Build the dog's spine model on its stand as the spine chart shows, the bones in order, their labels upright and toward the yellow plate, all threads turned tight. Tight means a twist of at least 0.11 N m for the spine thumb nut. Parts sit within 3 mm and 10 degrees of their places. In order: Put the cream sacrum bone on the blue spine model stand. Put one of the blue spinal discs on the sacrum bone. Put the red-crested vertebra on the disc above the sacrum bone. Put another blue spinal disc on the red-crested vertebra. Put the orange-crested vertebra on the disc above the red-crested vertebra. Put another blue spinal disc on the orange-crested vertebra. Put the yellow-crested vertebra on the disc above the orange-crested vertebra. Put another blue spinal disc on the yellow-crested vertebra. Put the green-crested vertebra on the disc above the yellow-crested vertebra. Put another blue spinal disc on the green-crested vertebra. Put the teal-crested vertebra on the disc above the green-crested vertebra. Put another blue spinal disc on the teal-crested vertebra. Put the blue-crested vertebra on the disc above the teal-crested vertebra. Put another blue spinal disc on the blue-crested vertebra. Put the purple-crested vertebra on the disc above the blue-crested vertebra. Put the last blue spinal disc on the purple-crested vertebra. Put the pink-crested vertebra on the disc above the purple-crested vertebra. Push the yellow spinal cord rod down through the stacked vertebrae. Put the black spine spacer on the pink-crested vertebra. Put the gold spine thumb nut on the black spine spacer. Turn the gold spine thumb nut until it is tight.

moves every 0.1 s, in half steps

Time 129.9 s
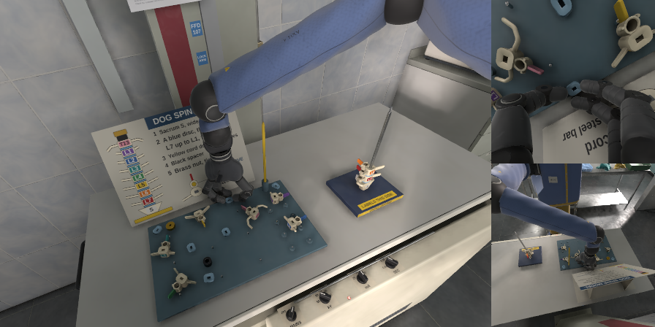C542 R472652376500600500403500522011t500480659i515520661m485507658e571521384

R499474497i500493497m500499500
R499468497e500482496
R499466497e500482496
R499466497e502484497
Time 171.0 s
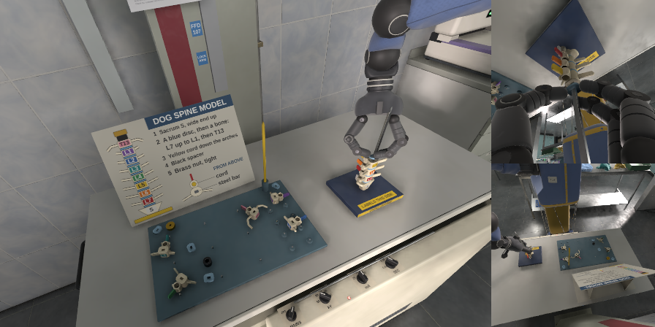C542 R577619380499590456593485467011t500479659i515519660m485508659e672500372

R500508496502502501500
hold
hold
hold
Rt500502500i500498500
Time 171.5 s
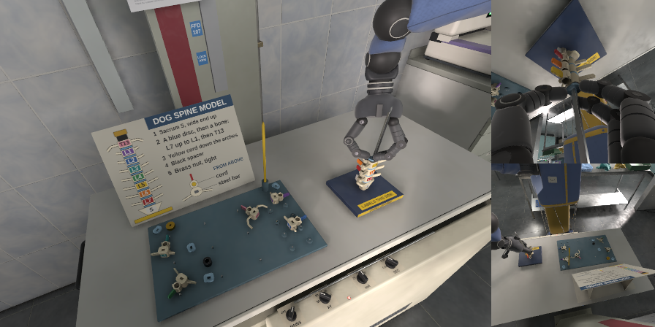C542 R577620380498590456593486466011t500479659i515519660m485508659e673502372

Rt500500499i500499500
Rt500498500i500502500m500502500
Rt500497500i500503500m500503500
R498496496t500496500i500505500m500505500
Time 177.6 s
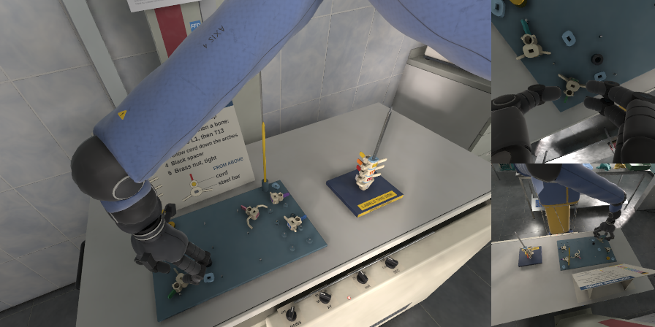C542 R446641312501600500598499482038t500469659i515530660m485529660e531502356

R497516501
R501506498501500503500
hold
hold
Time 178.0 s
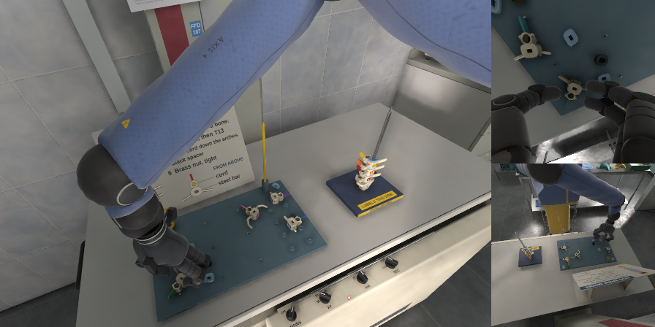C542 R446643313500600500598500482038t500469659i515530660m485529660e531504357

hold
R499512497500506500500
R501528498500510500500
R501534498
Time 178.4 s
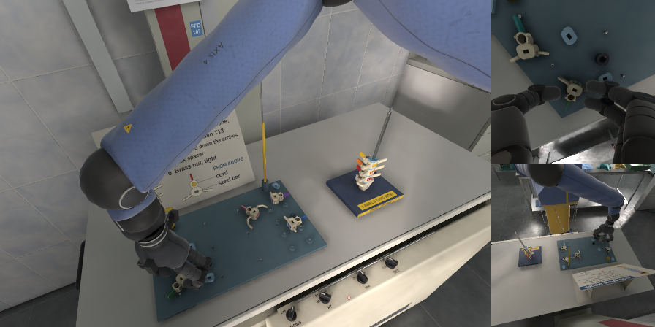C542 R446646313500600500598500479038t500469659i515530660m485529660e530506357

R501528498
R502520497
R502512497
hold
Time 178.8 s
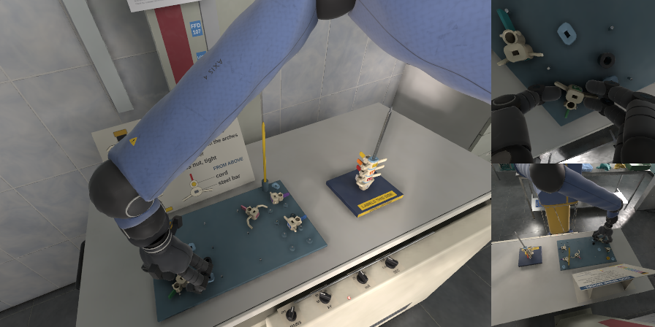C542 R446651312500600500598500478038t500469659i515530660m485529660e529510358

R499500497
hold
hold
R501498498500496500500t500505500i500496500m500496500
R501498498500492500500t500513500i500488500m500488500
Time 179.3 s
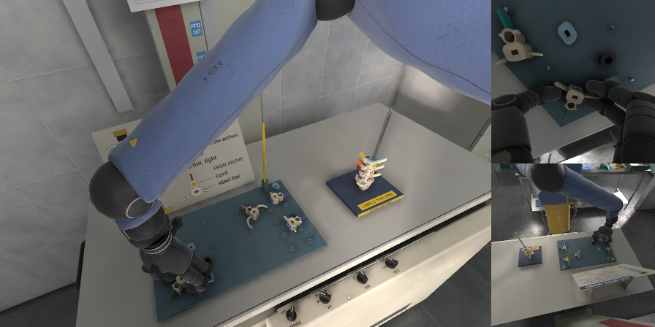C542 R446652312500600500598500479036t500470659i515529660m485529660e529510358

Ri500488500m500488500
Rt500500499i500500499m500500499
Rt500499498i500502499m500500498
Rt500501497i500501498m500499497
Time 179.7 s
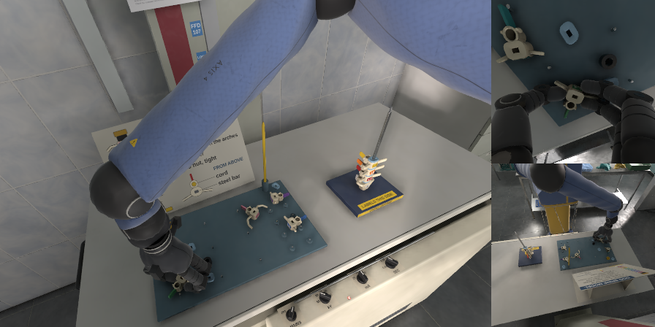C542 R446652312500600500598500481023t500477658i515522659m485523660e529510358

Ri500498499m500497499
Rt500501500i500499500m500498500
R500494500
R500490500
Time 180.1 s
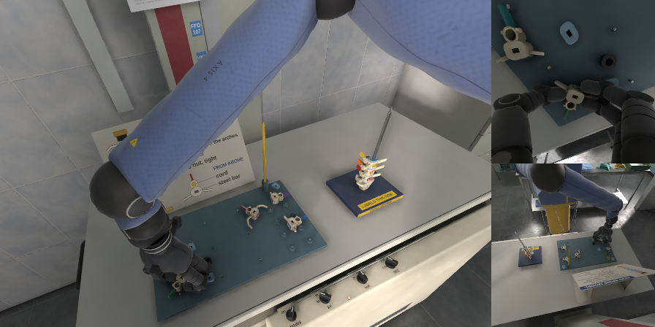C542 R446652312500600500598500481021t500478657i515521659m485522659e529510358

R499482497
R499474497
R501468498i500499500
R501466498
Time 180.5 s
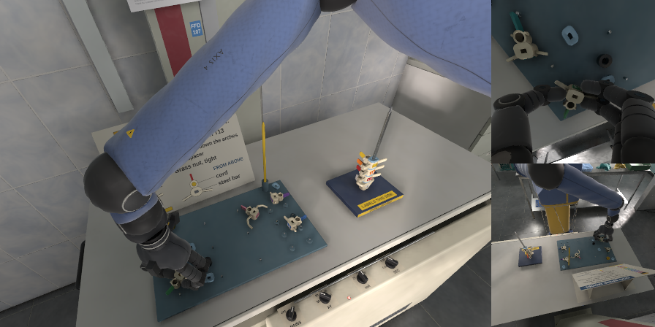C542 R446647313500600500598500481021t500477658i515521659m485522659e530507358

R499468497
R499472497e502478492
Re499486493
R499494497
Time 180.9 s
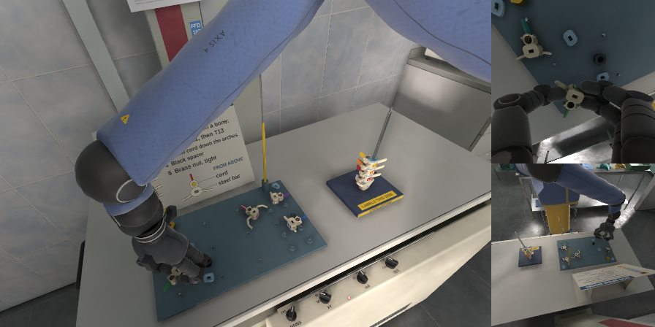C542 R446642312500600500598500481021t500477658i515520659m485522659e531502356

hold
hold
R510480503
R520462509500502500500
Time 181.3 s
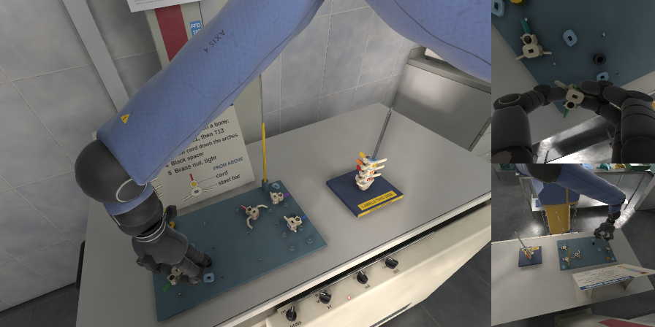C542 R446641313500600500598500481021t500477658i515520659m485522659e532502357

R539448520500506500500
R558444531501510498500
R571442541500514500500t500502500m500498500
R575442543500516500500i500499500
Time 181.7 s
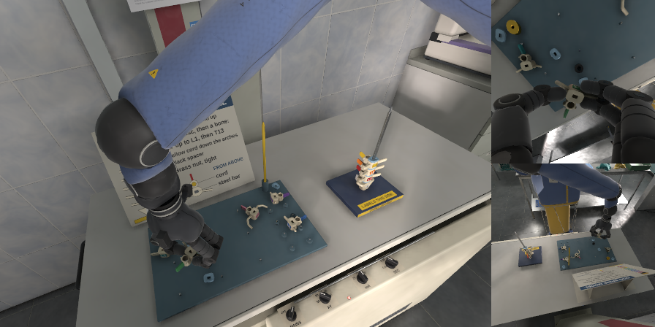C542 R457629319499600500597501475021t500478658i515520659m485522660e546494363

R579444543501518498500t500503499m500497499
R577444542499518497500e588464527
R577444542499520497500i500499500m500496499e594464526
R577444542499522497500t500503498i500498499m500496498e594468521
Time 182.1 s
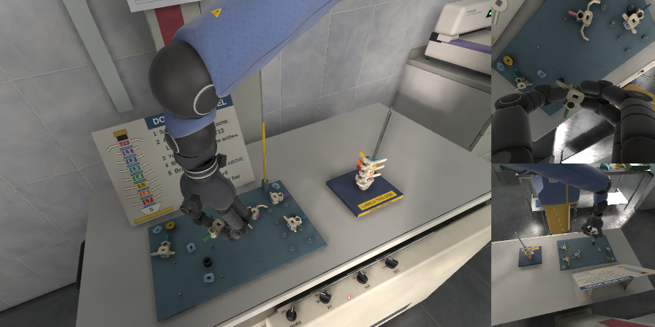C542 R474617329499600500592501462019t500479658i515520659m485522660e566486369

R576444544501524498500
R577442542501526498500t500504499i500498500m500495498
R576442541499526497500
R576444541499528497500e597476507
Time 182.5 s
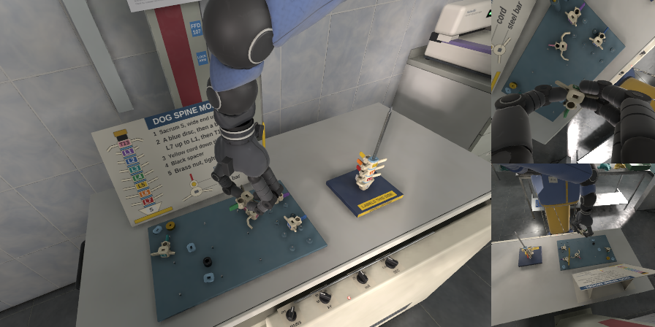C542 R491606338499600500584501445018t500479658i515519659m485522660e588480373

R577444542499532497500m500494498e597476503
R578444540501534498500e601480500
R578446540499536497500e599486499
R580446541499538497500e600488495
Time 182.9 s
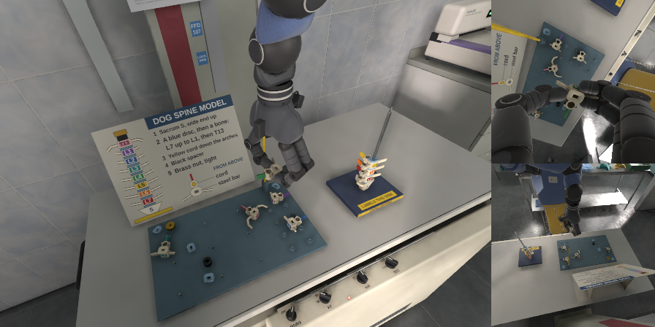C542 R508594348499600500568501426018t500479658i515519659m485521660e610475372

R580448541499540497500e601490493
R580450541501544498500e598494489
R583452540501548498500e599498487
R583454540501548498500e596496481
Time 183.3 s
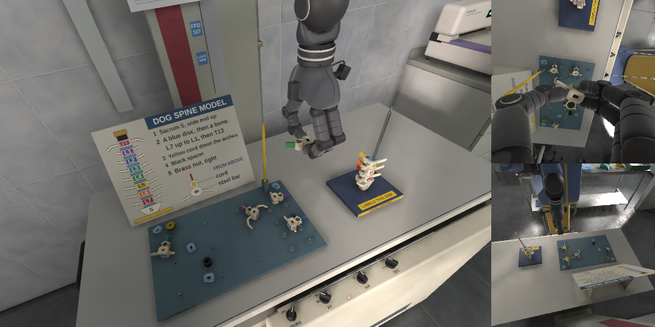C542 R526584357499600500541500409018t500479658i515519659m485521660e633474370

R586458540499552497500e592476463
R587460541499554497500e589472456
R587464541500558496500e585470452
R589470542502562497500e586486459
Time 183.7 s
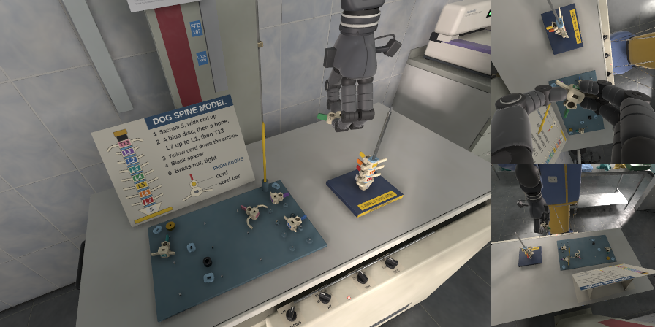C542 R545576366500600499502499400018t500479658i515519659m485521660e653468361

R592476541501566498500e589504465
R592482541501566498500e583500460
R592490541501568498500e576504463
R586496535502568497500e573522477
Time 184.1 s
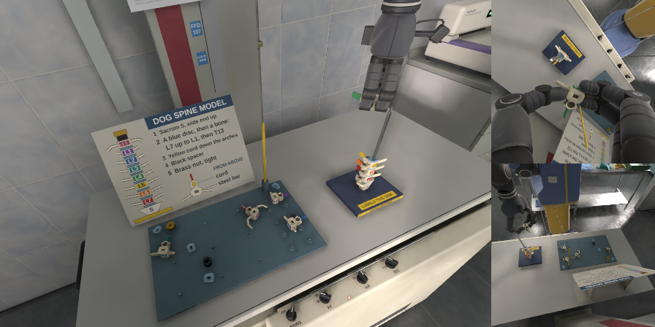C542 R565573376499600499454499411018t500479658i515519659m485521660e672469352

R571502529500558496500e559530490
R553508521499542497500e542528494
R532508513501528498500
R518508505502516497500m500493497
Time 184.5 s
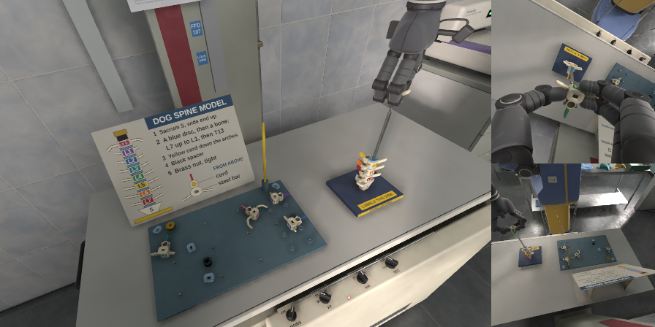C542 R578574381499600499427499431018t500479658i515519659m485521660e682474350

R507504499502508497500t500502499m500494497
hold
Ri500499500
hold
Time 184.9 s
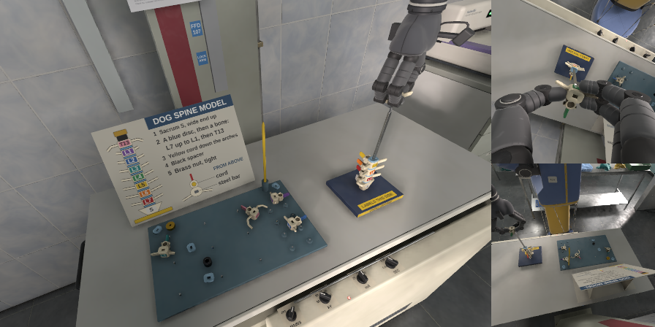C542 R579575381501600500425500434018t500479658i515518659m485521660e682474350

hold
R498504496502496501500
R498512496502494501500
R499516497
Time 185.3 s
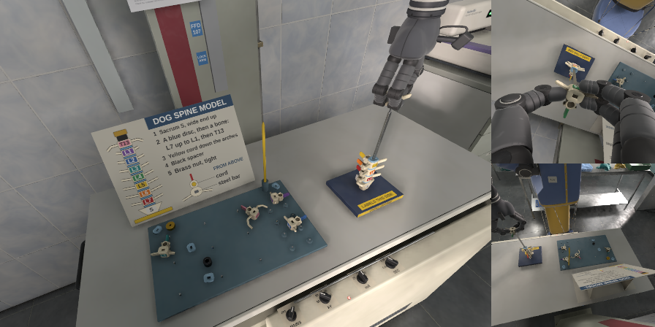C542 R579577381500600500427500432018t500479658i515518659m485521660e682475351

R499516497
R498514496
R498510496
R499506497
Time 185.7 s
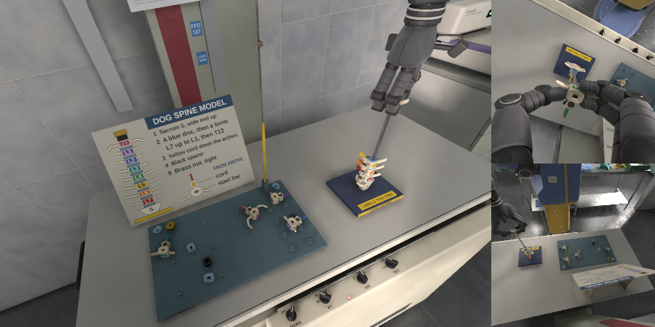C542 R579580381500600500427500432018t500479658i515518659m485521660e682477352

hold
hold
hold
R498510496t500502500i500501501m500495498
R498522496502500504500m500496498e511516504
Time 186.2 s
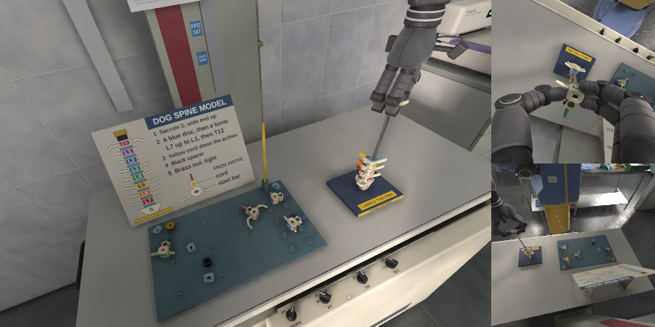C542 R579581381500600500427500432018t500479658i515518659m485521660e682478353

R499532497508500509500
R502534497518500517500
R500538496523500520500
R500540496526500524500
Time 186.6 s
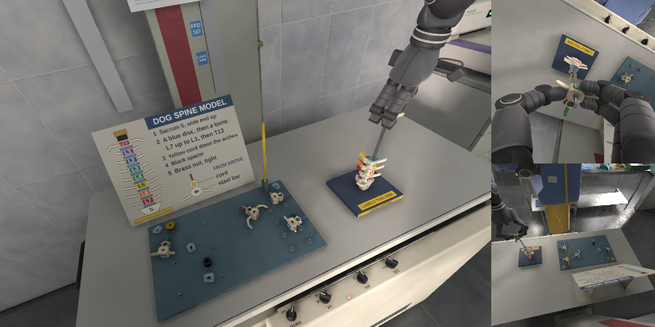C542 R579589381490599511427500432019t500479659i515519660m485521660e692486352

R498542496527500525500e583596488
R498546496526500524500i500499499e581612491
R498556496520500518500
R498568496514500512500i500498499
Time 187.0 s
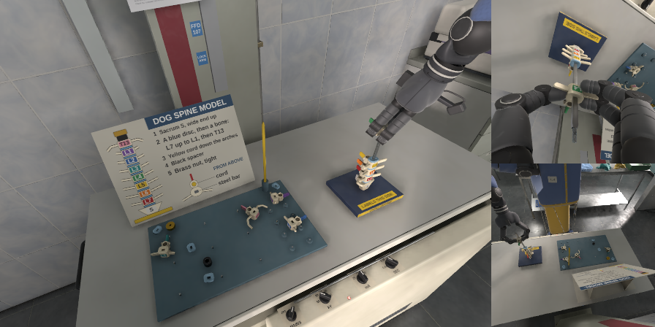C542 R578600382475593527426500432020t500479659i515520660m485521660e705504351

R498576496
R499576495
R499560495
R500544496t500502499m500497499e518550505
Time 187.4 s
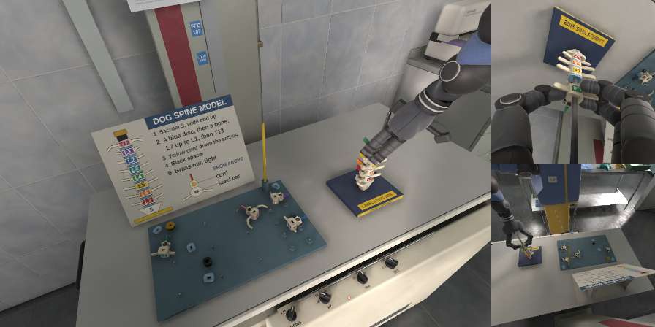C542 R578615382473592530426500432020t500478659i515520660m485521660e705513354

R500526496e520548502
R500516496e519538499
R499506497e515522497
hold
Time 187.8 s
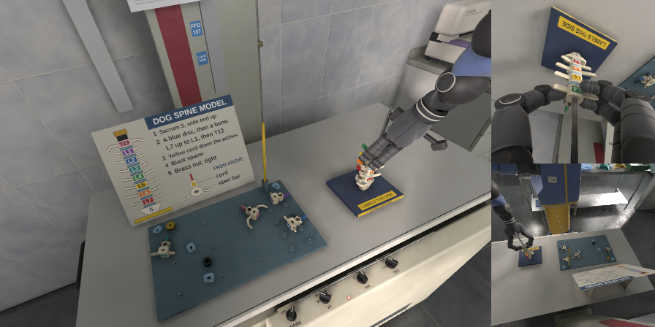C542 R578619382473591530426500432020t500478659i515520659m485521660e706519355

R499502497
hold
Rm500498499
Rt500501500i500500501m500499500
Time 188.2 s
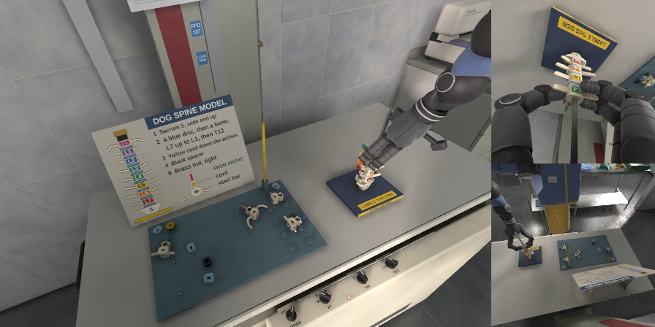C542 R578619382473592530426500432020t500478659i515520659m485521660e706519355

Rt500499500i500501500m500501500e514524496
Rt500498500i500502500m500502500
Rt500496500i500504500m500504500
Rt500495500i500505501m500505500
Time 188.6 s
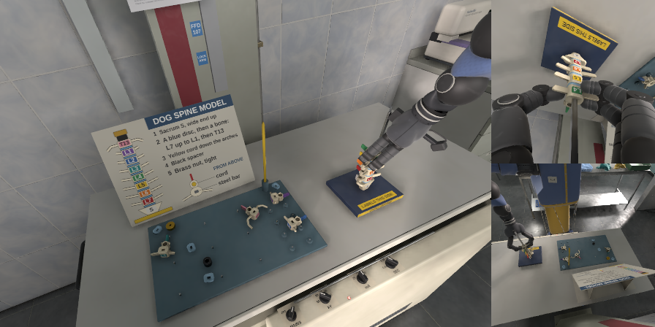C542 R578620382473592530426500432025t500475659i515521658m485523660e706520355

R499498497t500494500i500509502m500508500
Rm500505500
hold
hold
hold
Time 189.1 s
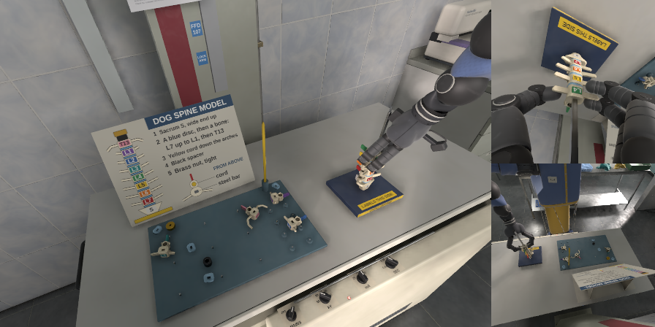C542 R578620382473592530426500432037t500469659i515529660m485529660e706520355

Re515524495
Re513528498
hold
R499494497
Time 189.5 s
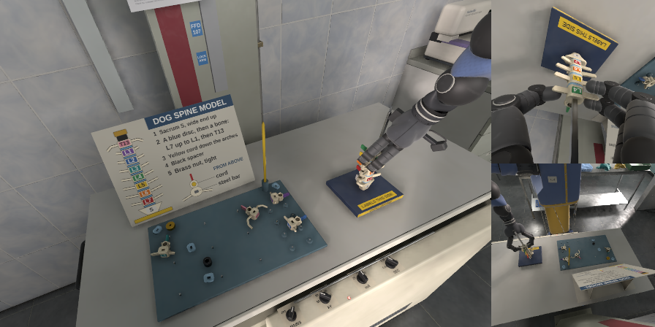C542 R578620382473591530426500432037t500469659i515529660m485529660e707523356

R499486497
R500474496
R507464488494500494500
R516458477488500489500e495460493
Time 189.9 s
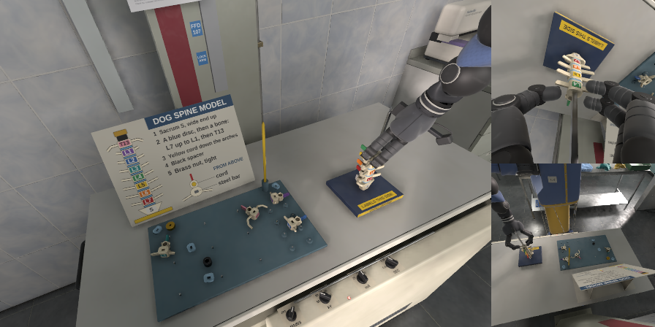C542 R579615380475593527427500432037t500469659i515529660m485529660e707521355

R526462466479500481500e485450498
R531468458474498476500e476454505
R514480455481496480500
R493492452493492489500
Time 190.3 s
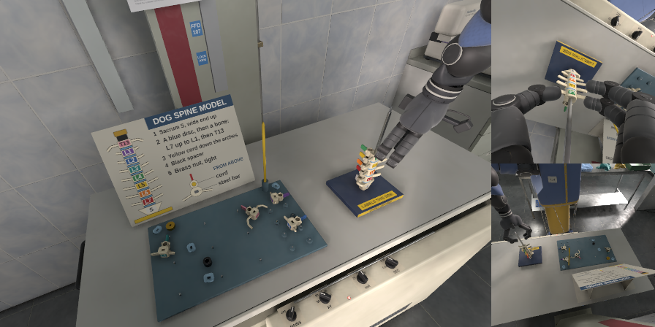C542 R584610372487598514428500431037t500469659i515529660m485529660e702511356

R465500443497486494500
R443500435499480495500e427456535
R424502436499478493500
R413504439499476493500
